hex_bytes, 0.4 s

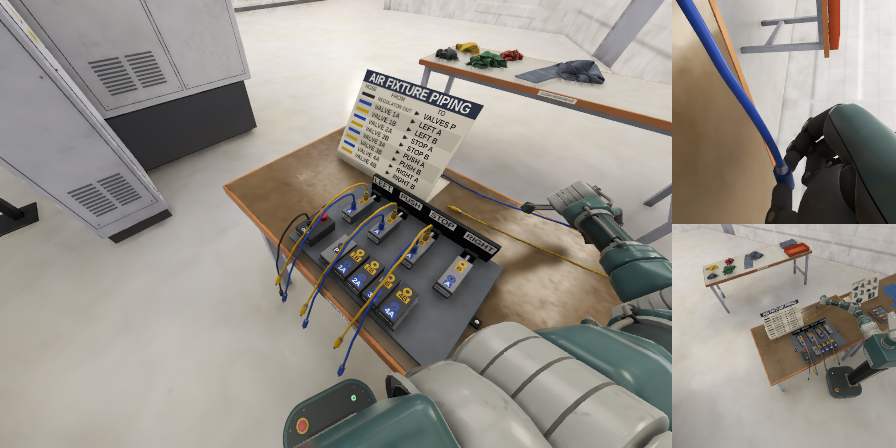R 727 519 369, 51 72 -47, 72 -6 69, 2, tips 17 35 106, 18 59 109, 6 44 67, -10 40 61, -20 37 57. Base. Head -23 50. Camera 1423, 0 77 63, 100 0 0

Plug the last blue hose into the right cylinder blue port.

64B83A60160E8BEA6CFF3800800800800800800800800800800800800800800800800800800800800
